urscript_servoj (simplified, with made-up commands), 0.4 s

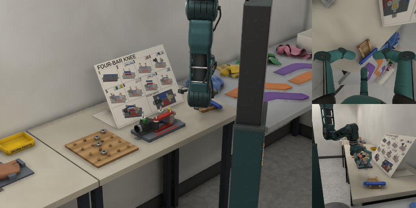R joints 87 -4 112 10 -108 10, 128 -357 85, 9 -62 -78, -15 -78 61, 46, tips 0 -31 136, 27 16 136, -27 16 136. Torso joints 811. Base. Camera -185 1736 1052, 22 -88 -42, -97 -24 -1
servoj([1.5131, -0.0782, 1.9512, 0.1815, -1.8809, 0.1730])
rq_move(175)
set_thumb([0.000, -0.031, 0.136])
set_index([0.027, 0.016, 0.136])
set_middle([-0.027, 0.016, 0.136])
set_torso([0.811])
set_base([0.000, 0.000, 0.0000])

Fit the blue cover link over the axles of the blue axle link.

servoj([1.6681, 0.1056, 1.7092, 0.5757, -1.8053, 0.7737])
set_thumb([0.000, -0.032, 0.137])
